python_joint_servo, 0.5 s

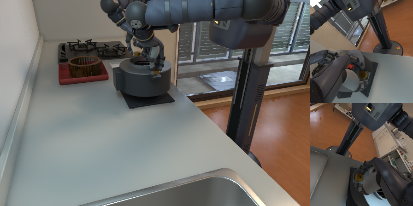R joints 95 9 -100 57 -46 99 69, 521 -18 160, 0 1 -100, -93 36 0, 33, tips 16 23 124, 24 71 125, 6 71 125, -10 41 62, -22 40 56. L joints 102 41 -110 75 138 -89 -103, 518 218 162, 0 0 -100, 66 75 0, 33, tips 15 -22 124, 24 -71 125, 7 -70 125, -10 -41 63, -22 -40 57. Torso joints 696. Base. Camera 785 979 454, -29 -83 -47, -95 32 2
right.servo_j([1.665, 0.157, -1.749, 0.995, -0.798, 1.720, 1.203])
right.gripper.move(0.033)
right.move_thumb(0.016, 0.023, 0.124)
right.move_index(0.024, 0.071, 0.125)
right.move_middle(0.006, 0.071, 0.125)
right.move_ring(-0.010, 0.041, 0.062)
right.move_little(-0.022, 0.040, 0.056)
left.servo_j([1.786, 0.724, -1.917, 1.316, 2.412, -1.552, -1.792])
left.gripper.move(0.033)
left.move_thumb(0.015, -0.022, 0.124)
left.move_index(0.024, -0.071, 0.125)
left.move_middle(0.007, -0.070, 0.125)
left.move_ring(-0.010, -0.041, 0.063)
left.move_little(-0.022, -0.040, 0.057)
torso.move(0.696)
base.move(0.000, 0.000, 0.000)

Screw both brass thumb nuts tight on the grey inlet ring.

right.servo_j([1.761, -0.093, -1.949, 0.909, -1.018, 2.012, 0.262])
right.move_thumb(0.015, 0.023, 0.124)
right.move_ring(-0.010, 0.041, 0.065)
right.move_little(-0.022, 0.040, 0.059)
left.servo_j([2.003, 1.003, -2.124, 1.767, 2.198, -0.835, -0.765])
left.move_thumb(0.015, -0.023, 0.124)
left.move_ring(-0.010, -0.041, 0.066)
left.move_little(-0.021, -0.040, 0.059)
